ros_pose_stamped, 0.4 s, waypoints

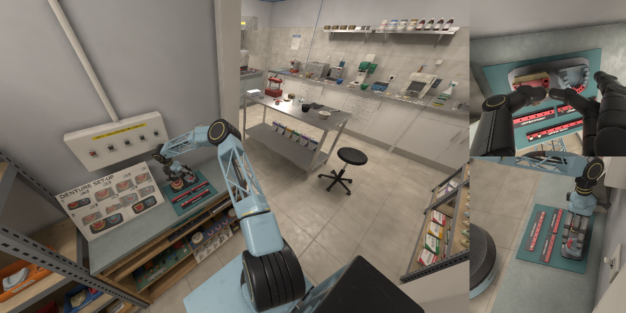R 875 42 73, 8 -20 -98, -12 -97 19, 3, tips 0 -14 158, 30 94 176, 0 12 160, -30 94 176. Camera 10 155 914, 63 -44 -64, -57 -82 0
pose: {position: {x: 0.8749, y: 0.0416, z: 0.0728}, orientation: {x: 0.992, y: -0.058, z: 0.044, w: 0.099}}
gripper: {position: 0.0030}
thumb: {thumb_x: 0.0000, thumb_y: -0.0144, thumb_z: 0.1579}
index: {index_x: 0.0303, index_y: 0.0943, index_z: 0.1761}
middle: {middle_x: 0.0000, middle_y: 0.0119, middle_z: 0.1598}
ring: {ring_x: -0.0303, ring_y: 0.0941, ring_z: 0.1765}

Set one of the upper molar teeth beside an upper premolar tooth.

pose: {position: {x: 0.8765, y: 0.0404, z: 0.0648}, orientation: {x: 0.993, y: -0.060, z: 0.044, w: 0.095}}
gripper: {position: 0.0000}
thumb: {thumb_x: 0.0000, thumb_y: -0.0112, thumb_z: 0.1559}
index: {index_x: 0.0303, index_y: 0.0944, index_z: 0.1767}
middle: {middle_x: 0.0000, middle_y: 0.0072, middle_z: 0.1576}
